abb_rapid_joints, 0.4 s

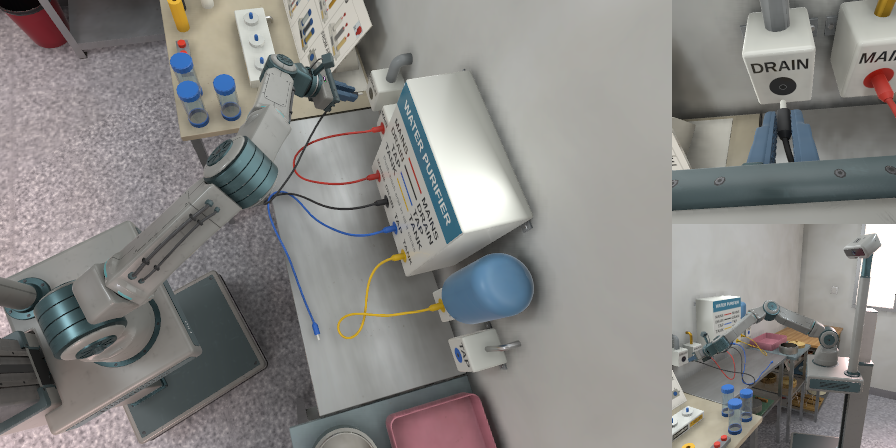R joints -3 64 47 74 65 -62 108, 796 242 172, 82 -24 -52, -29 -96 -1, 14. Torso joints 536. Base. Camera 336 -258 1033, 26 23 -94, 84 -53 10
MoveAbsJ [-2.9,63.9,47.2,74.3,64.7,-61.7,107.8], vmax, fine, tool0;
g_MoveTo 13.5;
Set_torso [536.1];
Set_base [0.0,0.0,0.0];

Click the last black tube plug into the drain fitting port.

MoveAbsJ [-2.9,64.7,47.0,72.3,64.8,-60.8,106.7], vmax, fine, tool0;
g_MoveTo 0.0;
Set_base [-0.1,0.0,0.0];
